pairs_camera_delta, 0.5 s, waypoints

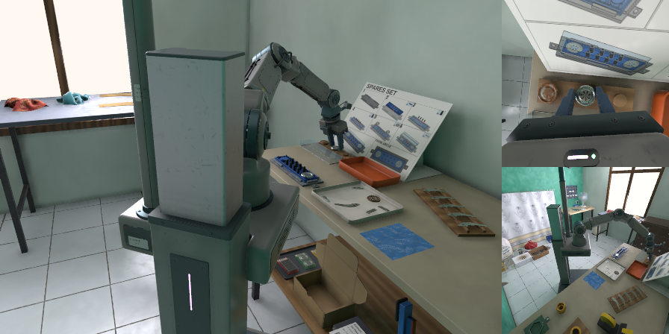R 357 -92 1484, 28 77 57, 57 35 -74, 39. Base. Camera 533, 2 -92 -40

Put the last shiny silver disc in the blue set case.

position x=-51 y=-16 z=-40 rotation rx=+0.0 ry=+2.1 rz=+0.9 grip=-2 | base forward=+0 left=+0 turn_left=+0.0
